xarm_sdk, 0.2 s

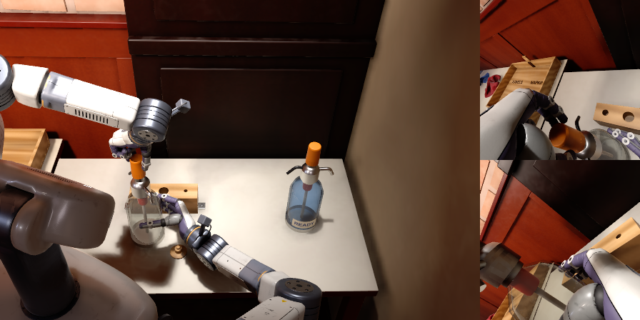R 512 187 871, -34 94 0, 94 34 0, 89, tips 15 -8 124, 21 97 127, 4 96 126, -13 96 123, -28 104 102. L 507 196 1058, 0 -1 -100, -30 -95 0, 38, tips 15 -21 124, 24 -73 125, 7 -73 125, -10 -40 66, -21 -39 59. Base. Camera -170 -382 1884, 66 30 -69, 44 -90 4
right.set_servo_cartesian([512.5, 186.8, 870.9, 144.8, -89.9, 145.1])
right.set_gripper_position(788)
right.move_thumb(15.0, -7.5, 124.4)
right.move_index(20.7, 97.4, 126.5)
right.move_middle(4.1, 95.6, 126.2)
right.move_ring(-12.6, 96.3, 123.3)
right.move_little(-28.5, 104.4, 102.2)
left.set_servo_cartesian([506.8, 195.6, 1058.3, 179.8, -0.3, -17.3])
left.set_gripper_position(333)
left.move_thumb(15.0, -20.5, 124.3)
left.move_index(23.9, -72.9, 125.3)
left.move_middle(6.5, -73.5, 125.2)
left.move_ring(-9.7, -40.1, 65.6)
left.move_little(-21.4, -39.1, 59.4)
base.move(0.0, 0.0, 0.0)

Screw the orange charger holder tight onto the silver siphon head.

right.set_servo_cartesian([513.0, 186.5, 870.9, 214.1, -89.9, 75.8])
right.set_gripper_position(656)
right.move_thumb(14.8, 19.5, 127.4)
right.move_index(20.4, 92.3, 127.6)
right.move_middle(4.7, 80.1, 125.8)
right.move_ring(-12.3, 92.3, 123.6)
right.move_little(-28.5, 104.5, 102.1)
left.set_servo_cartesian([507.6, 194.5, 1060.3, 179.8, 0.2, 7.2])
left.set_gripper_position(260)
left.move_thumb(15.0, -24.3, 124.3)
left.move_index(23.9, -67.9, 125.3)
left.move_middle(6.5, -68.5, 125.2)
left.move_little(-20.8, -38.3, 58.9)
